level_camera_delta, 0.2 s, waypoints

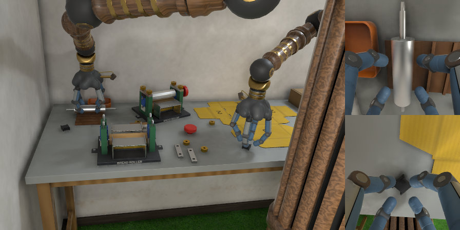R 334 555 1024, 0 100 0, 88 0 -48, 41, tips 0 -31 179, 31 0 179, 0 30 179, -30 0 179. L -345 549 1255, -2 99 12, 83 8 -54, 76, tips 0 48 179, 48 0 179, 0 -48 179, -48 0 179. Base. Camera 594, 3 41 91, 100 -6 0

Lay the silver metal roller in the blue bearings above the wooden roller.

R500500500500500500499t500500500i500500500m500500500r500500500 L501510500500500500501t500500500i501500499m500500500r500500500 B500499500
